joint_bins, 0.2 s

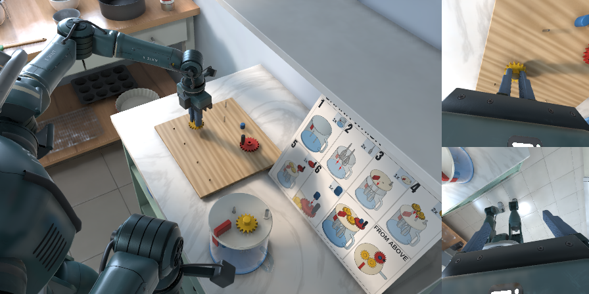R joints -19 133 43 133 -49 74 -119, 292 -196 1142, 0 0 -100, 0 -100 0, 110. L joints 86 69 -103 85 -90 73 -138, 463 451 907, 1 0 -100, 43 -90 1, 15. Torso joints 438. Base. Camera 315 -424 1746, 17 65 -74, 97 -25 0

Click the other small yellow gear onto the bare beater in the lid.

128 128 128 127 129 129 128 255 147 126 119 144 130 137 145 0 127 128 128 128
